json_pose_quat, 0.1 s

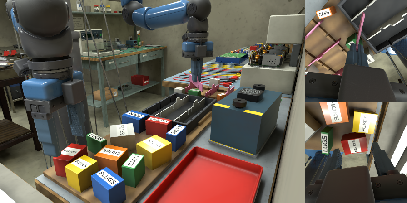R 366 -355 82, 0 0 -100, 24 -97 0, 64. L 437 131 103, 0 1 -100, -79 -62 -1, 2. Base. Camera 699 -567 281, -51 79 -34, 85 53 -3
{"right": {"position": [0.366, -0.355, 0.082], "rotation": [0.000, 0.992, 0.123, 0.001], "gripper": 0.064}, "left": {"position": [0.437, 0.131, 0.103], "rotation": [0.005, -0.900, 0.437, 0.001], "gripper": 0.002}, "base": [0.000, 0.000, 0.000]}

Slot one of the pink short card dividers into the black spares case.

{"left": {"position": [0.438, 0.091, 0.102], "rotation": [0.001, -0.950, 0.313, -0.001], "gripper": 0.000}}
